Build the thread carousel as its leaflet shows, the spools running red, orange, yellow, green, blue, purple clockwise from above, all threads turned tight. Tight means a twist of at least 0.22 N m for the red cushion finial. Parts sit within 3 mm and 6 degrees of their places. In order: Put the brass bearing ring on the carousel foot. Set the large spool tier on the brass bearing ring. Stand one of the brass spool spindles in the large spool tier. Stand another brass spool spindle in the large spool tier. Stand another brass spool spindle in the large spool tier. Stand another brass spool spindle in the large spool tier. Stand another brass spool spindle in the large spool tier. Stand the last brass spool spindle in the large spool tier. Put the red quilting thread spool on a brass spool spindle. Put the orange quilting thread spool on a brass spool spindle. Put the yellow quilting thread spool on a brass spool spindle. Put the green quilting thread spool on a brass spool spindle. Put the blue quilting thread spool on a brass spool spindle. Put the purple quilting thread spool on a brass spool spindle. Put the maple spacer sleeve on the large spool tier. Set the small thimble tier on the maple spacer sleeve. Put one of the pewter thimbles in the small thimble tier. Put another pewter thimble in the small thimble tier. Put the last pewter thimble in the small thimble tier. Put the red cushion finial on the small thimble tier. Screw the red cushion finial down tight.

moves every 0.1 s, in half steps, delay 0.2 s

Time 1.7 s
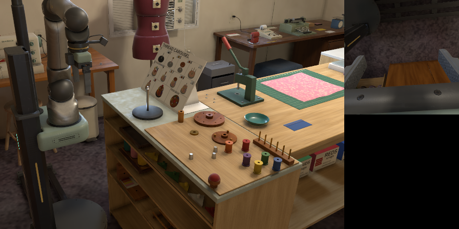C526 R421615544500600500552500415110e379562625

hold
B500498500
B500492500
B500484500
B500476500
B501468500
B501461500
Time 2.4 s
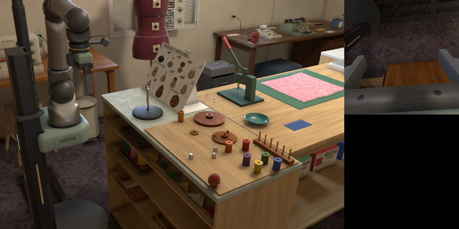C526 R424615539500600500552500415110e383562619

B500455500
B500449499
B500443499
B501439500
B501436500
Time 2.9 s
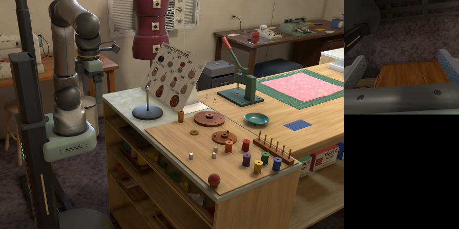C526 R436615520500600500552500415110e393562603

B501433500
B501431500
B500429500
B501430499
B501431499
